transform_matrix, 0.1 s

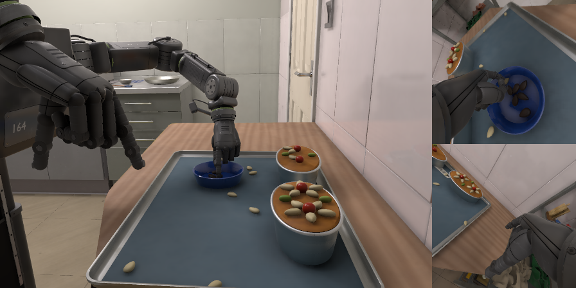R 418 -309 1166, 0 0 -100, 99 13 0, 61, tips 12 -11 103, 13 89 104, 5 36 62, -8 33 55, -18 33 50. L 450 225 969, -6 19 -98, -29 94 20, 0, tips 27 -65 79, 25 -93 102, 4 -33 54, -8 -32 49, -19 -32 46. Base. Camera 607 -600 1273, -19 94 -28, 98 19 -2
right matrix: -0.126 0.992 0.002 0.418 0.992 0.126 0.002 -0.309 0.001 0.002 -1.000 1.166; gripper: 0.061; thumb: 0.012 -0.011 0.103; index: 0.013 0.089 0.104; middle: 0.005 0.036 0.062; ring: -0.008 0.033 0.055; little: -0.018 0.033 0.050
left matrix: -0.955 -0.291 -0.060 0.450 -0.297 0.936 0.189 0.225 0.001 0.198 -0.980 0.969; gripper: 0.000; thumb: 0.027 -0.065 0.079; index: 0.025 -0.093 0.102; middle: 0.004 -0.033 0.054; ring: -0.008 -0.032 0.049; little: -0.019 -0.032 0.046
base: 0.000 0.000 0.000

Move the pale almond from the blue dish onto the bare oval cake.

right matrix: -0.126 0.992 0.002 0.419 0.992 0.126 0.002 -0.309 0.001 0.002 -1.000 1.166; thumb: 0.012 -0.010 0.104; little: -0.018 0.033 0.049
left matrix: -0.955 -0.290 -0.059 0.450 -0.296 0.936 0.189 0.225 0.001 0.198 -0.980 0.966; ring: -0.009 -0.032 0.049; little: -0.018 -0.032 0.046
